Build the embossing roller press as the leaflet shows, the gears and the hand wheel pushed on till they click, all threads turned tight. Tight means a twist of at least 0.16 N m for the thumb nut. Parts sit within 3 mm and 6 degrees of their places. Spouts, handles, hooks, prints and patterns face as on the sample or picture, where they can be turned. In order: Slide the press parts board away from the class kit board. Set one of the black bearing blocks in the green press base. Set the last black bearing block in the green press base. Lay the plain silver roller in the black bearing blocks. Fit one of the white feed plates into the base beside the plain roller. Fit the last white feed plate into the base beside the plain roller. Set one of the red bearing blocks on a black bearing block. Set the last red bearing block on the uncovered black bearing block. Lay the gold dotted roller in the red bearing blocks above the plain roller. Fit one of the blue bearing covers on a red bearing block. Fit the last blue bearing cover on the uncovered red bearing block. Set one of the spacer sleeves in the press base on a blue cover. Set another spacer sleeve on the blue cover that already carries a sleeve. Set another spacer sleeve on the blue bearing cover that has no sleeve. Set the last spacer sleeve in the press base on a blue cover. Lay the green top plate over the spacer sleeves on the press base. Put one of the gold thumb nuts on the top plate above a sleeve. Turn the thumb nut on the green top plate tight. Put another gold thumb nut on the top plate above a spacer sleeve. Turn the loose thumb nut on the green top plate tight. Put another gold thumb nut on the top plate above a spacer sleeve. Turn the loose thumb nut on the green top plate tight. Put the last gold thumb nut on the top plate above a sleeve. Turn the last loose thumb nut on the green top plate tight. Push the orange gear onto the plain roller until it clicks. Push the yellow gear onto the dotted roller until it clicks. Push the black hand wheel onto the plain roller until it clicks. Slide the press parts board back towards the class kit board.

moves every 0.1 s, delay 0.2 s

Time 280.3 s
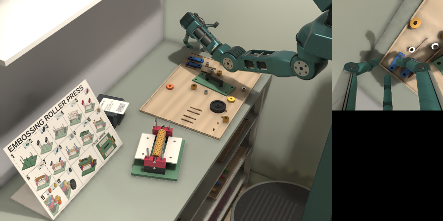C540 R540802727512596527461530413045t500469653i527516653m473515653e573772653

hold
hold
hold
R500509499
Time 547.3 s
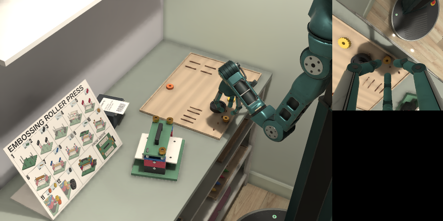C540 R566803612500600500462500407033t500475652i521512653m478512652e602773553

R499522500
R500520500
R500517500
R500510500
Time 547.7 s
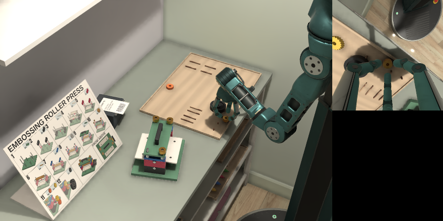C540 R565812613500600500462500407033t500475652i521512653m478512652e603774552

hold
hold
Rt500502500i497499500m502499500
Rt500504500i496497500m504498500
Rt500504500
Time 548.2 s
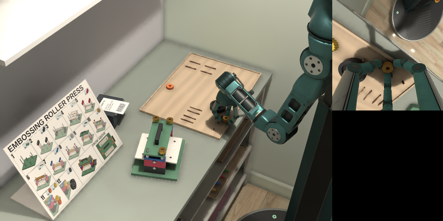C540 R565816613500600500462500407033t500475652i521512653m479512652e604774551

Rt500504500i495497500m504498500
Rt500504500m504498500
Rt500504500i499500500m504498500
Rt500502499i496498498m503498498
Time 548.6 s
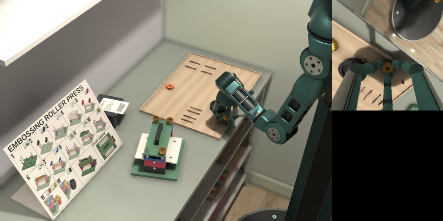C540 R565816613500600500462500407024t500480652i517510653m482510652e604774551

Rt500505497i492495495m507496496
Ri491495495
hold
R500499500i493496497
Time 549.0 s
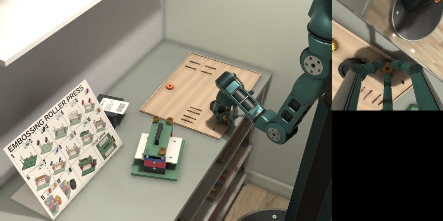C540 R565816613500600500462500407021t500481652i516509652m484509652e604774551

R500497500
R500493500
R500490500
R500487500
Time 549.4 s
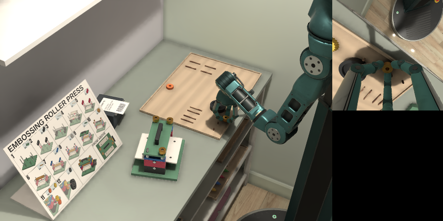C540 R565815613500600500462500407021t500481652i516509652m484509652e604774551

R500485500
R500486500
R500491500
hold
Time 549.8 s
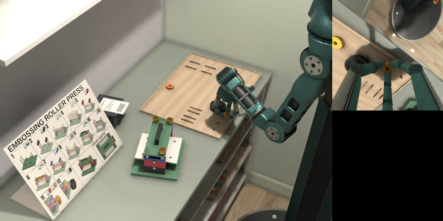C540 R565810613500600500462500407021t500481652i516509652m484509652e603774552

hold
hold
R499487502
R498472504501499500500
R494460510504498500500
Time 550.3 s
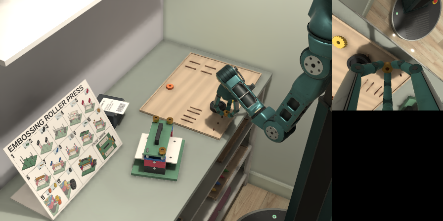C540 R565808613500600500462500407021t500481652i516509652m484509652e602774553

R490454515506496499500
R484449515506493499500t500506497i492495496m507496496
R479447511506491499500i491494496m508495496
R471450505506489500500t500507497i490494495m509494495
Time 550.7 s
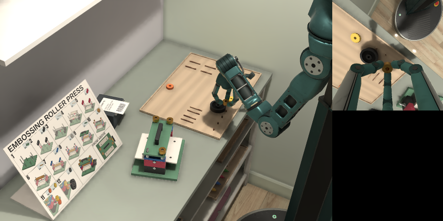C540 R563793617500600505465505406021t500481652i516509652m484509652e597771558

R464454498505486500500
R458462489503484500500i490494495
R453470483501482499500
R450479477500481499500
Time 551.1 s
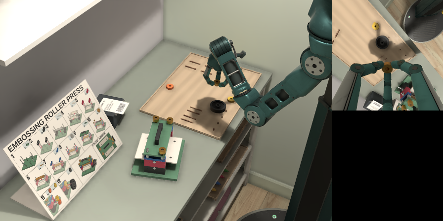C540 R551772619499599513481513403020t500481651i516509652m484509651e584764565

R450485473500481499500
R452491468499482499500
R454495464498482499500t500504499i494495497m506496498
R455498461498482499500t500505498i493495496m506496497
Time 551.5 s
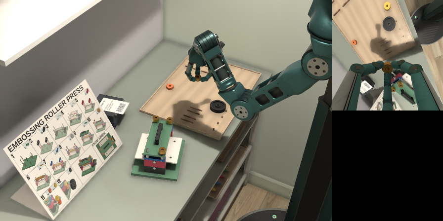C540 R531762610497599514507514401020t500481651i516509652m484509651e571758563

R458501458497483499500t500505498i494495497
R460503456497483499500i493495496m507495496
R463504454497483499500i493495497m507496497
R466505452497483499500t500506497i492494496m508495496
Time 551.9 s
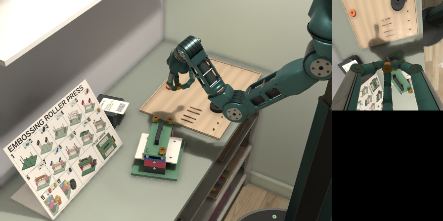C540 R512761593496599510533511406021t500481652i516509652m484509652e563754556

R469507450497484499500t500507497i491494495m509495496
R472509449498484499500i490493495
R474512449498484499500i490493495m509494495
R478516449497485498500i490493495
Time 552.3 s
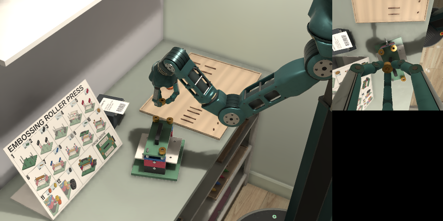C540 R498764573497600506554506416020t500481651i516509652m484509652e558751547

R481520451497487498500i492494496m508495496
R487524459498489499500t500507497i491493495m509494495
R492527468498491500500i491493495
R497527480498495500500i490493495
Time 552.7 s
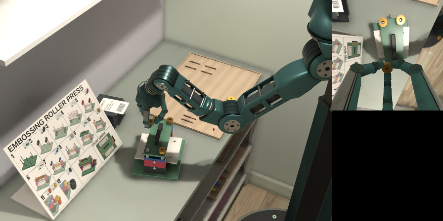C540 R490769554499600503570502428020t500481651i516509652m484509651e556750537

R499523490499498500500t500506498i492494496m508495497
R500514497t500505498i493494496m507496497
Ri494495497m506496497
Ri494495497m506496497
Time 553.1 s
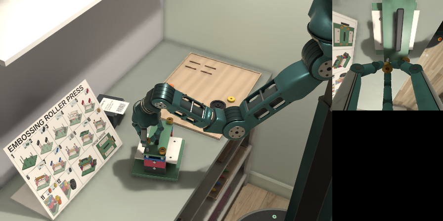C540 R487781541500600500577500436020t500481652i516509652m484509651e559753534

Rt500505498i494495497m506496497
Ri494495497m506496497
R500502500i494495497m506496497
R501504500499499500500i494495497m506496497
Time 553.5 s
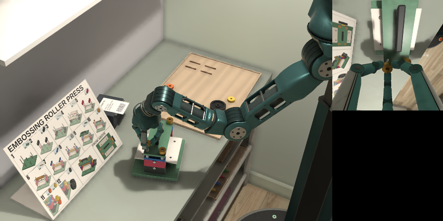C540 R487783541500600500577500436021t500481652i516509652m484509652e560754534

R501505501i494495497m506496497
R501505501i494495497m506496497
R500506500i494495497m506496497
R500506499i494495497m506496497
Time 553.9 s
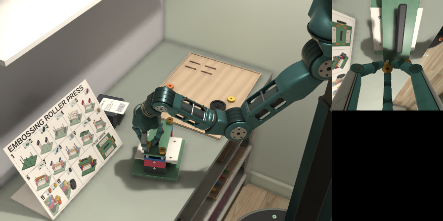C540 R487784542500600499578500437021t500481652i516509652m484509652e561754534

R500506500i494495497m506496497
R500506500i494495497m506496497
R500506500i494495497m506496497
R500505500i494495497m506496497
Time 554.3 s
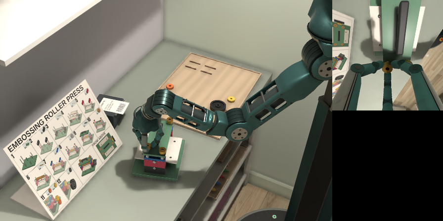C540 R487787541500600499578500437021t500481652i516509652m484509652e561755534

Ri494495497m506496497
R500500500i494495497m506496497
Ri494495497m506496497
Ri494495497m506496497
Rt500503499i496496498m504497498
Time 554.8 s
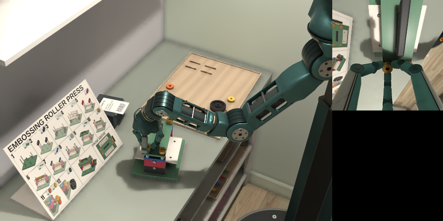C540 R487788541500600499578500437021t500481652i516509652m484509652e562755534

Rt500501500i499499500m501499500
Rt500499500i501500500m499500500
Rt500499500i501501500m499501500
R500501500t500498500i502501500m498501500
Rt500497500i502501500m498501500
Rt500496500i503502500m497502500
Ri504502500m497502500
hold
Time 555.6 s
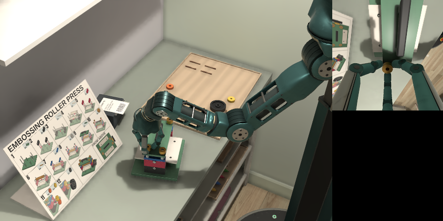C540 R487789541500600499578500437027t500477652i518511653m481511652e562756534

Rt500499500m498501500
R500500500500502500500
R500499500500508500500
R500499500500514500500
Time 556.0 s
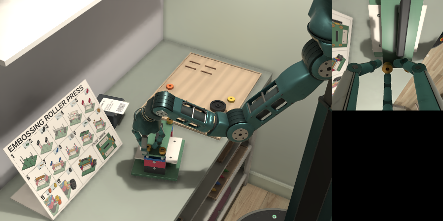C540 R487789541500600499578500437033t500475652i522513653m478512652e562756534

R499499500500516500500
R500499500501515500500
R500499500501515500500
R500498500500515500500
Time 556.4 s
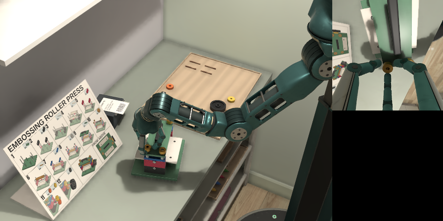C540 R487788542500600499564500423034t500475652i522513653m478513652e560754533

R500499500500515500500
R499499500501513499500
R496498500500508499500
R492498499500503500500
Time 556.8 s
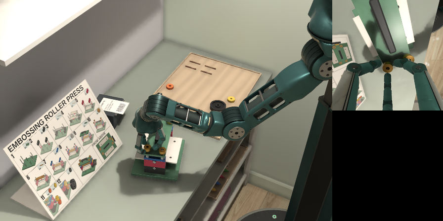C540 R487788542500600500549500413034t500475652i522513653m478513652e558752532

R489499492
R486499486
R480500489
R477500499i496498498
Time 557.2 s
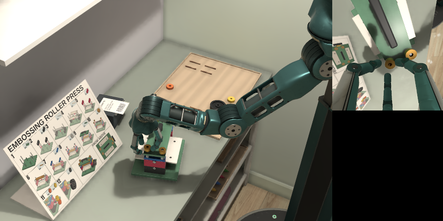C540 R484787539500600500542500409036t500475652i525514654m478513652e555748531

R481500512
R489500521i497498498
R502501523i499499500
R512500519
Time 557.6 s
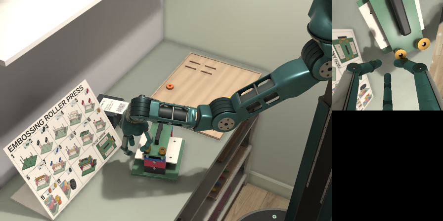C540 R476787540500600500542500409034t500475652i521512652m478513652e548740530

R520500510i501501501
R522500499i502501501
R518501488
R511501480i504502501
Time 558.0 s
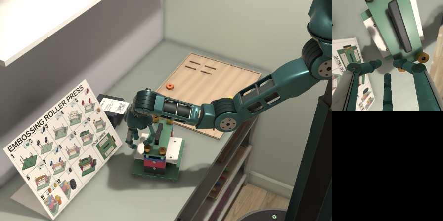C540 R481787547500600500542500409032t500475652i519511651m478513652e551744534

R499501475
R488501477i501500500
R479501487
R477500500i498499500
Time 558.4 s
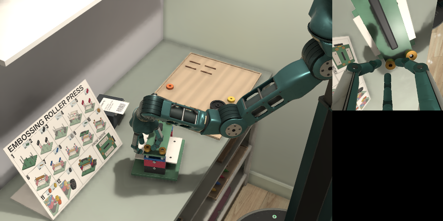C540 R484787540500600500542500409037t500475652i525515653m478513652e555748531

R481500513i497498500
R489499520
R502500524
R512501520
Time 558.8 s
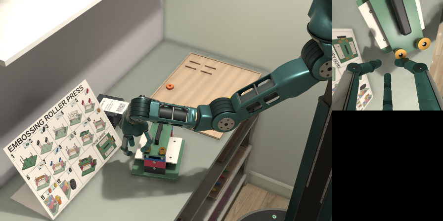C540 R476788539500600500542500409036t500475652i524514653m478513652e549740530

R520501511
R522501499
R519501488
R513501481i503502500
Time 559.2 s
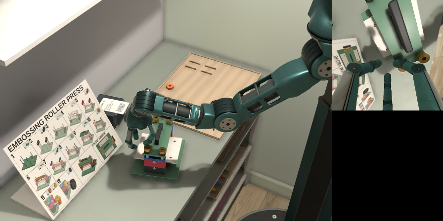C540 R481788547500600500542500409033t500475652i520512652m478513652e551744534

R505500484
hold
R499500499
hold
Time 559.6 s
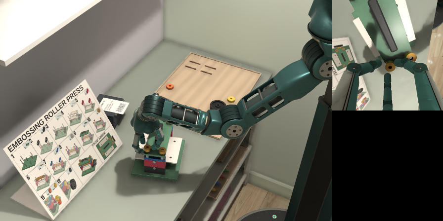C540 R485788542500600500542500409035t500475652i523513652m478513652e556749532

R499500499i499499500
R493499491
R487499485i498499500
R480499489
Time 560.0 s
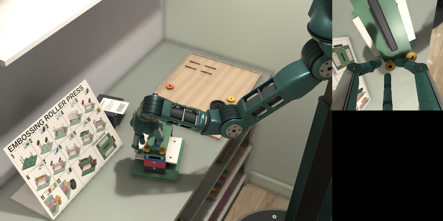C540 R485788541500600500542500409036t500475652i524514653m478513652e556749531

R477499499i496498499
R481499512i496498499
R489500520
R501500522i499500500
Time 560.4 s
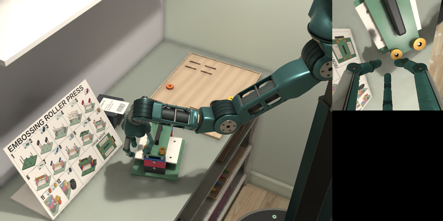C540 R478787537500600500542500409035t500475652i523513653m478513652e550742529

R512500519i501501500
R520500510
R522501499
R518501488i503502501
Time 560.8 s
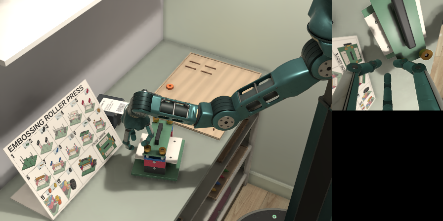C540 R477787546500600500542500409033t500475652i521512652m478513652e549742533

R512501479
R500501474i505503502
R488502477
R479501488
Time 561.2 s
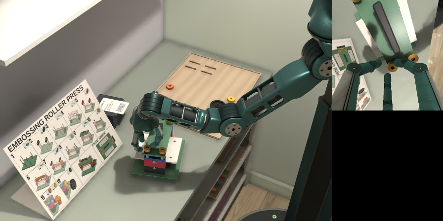C540 R485787544500600500542500409035t500475652i523513652m478513652e555749532

R477500500i498499500
R482499513
R490499520i497498499
R502500523
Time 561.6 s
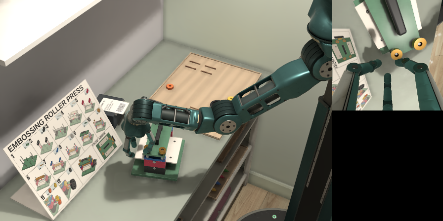C540 R477788538500600500542500409036t500475652i525514653m478513652e550742529

R512501520
R519501511
R522501500i502501501
R519500488i503502501
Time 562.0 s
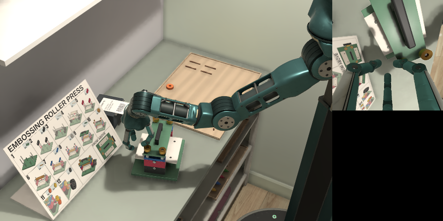C540 R478788546500600500542500409033t500475652i520512652m478513652e550742533

R512500479
R499501475i504502501
R488501478i501501501
R479500488i499500500
